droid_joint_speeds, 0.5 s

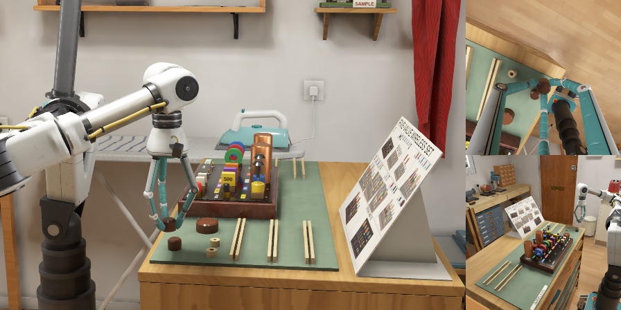R joints 122 86 -91 118 -78 109 39, 375 -376 96, 0 0 -100, -100 9 0, 23, tips 0 -16 203, 15 10 203, -15 10 203. Torso joints 238. Base. Camera 610 -1574 527, -8 97 -23, 100 9 1

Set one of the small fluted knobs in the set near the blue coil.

[0.27, -0.50, -0.13, 0.05, 0.32, -0.09, 0.23, 0.95, 0.000, 0.000, 0.000, 0.000, 0.000, 0.000, 0.000, 0.000, 0.000, 0.001, 0.000, 0.000, 0.000]
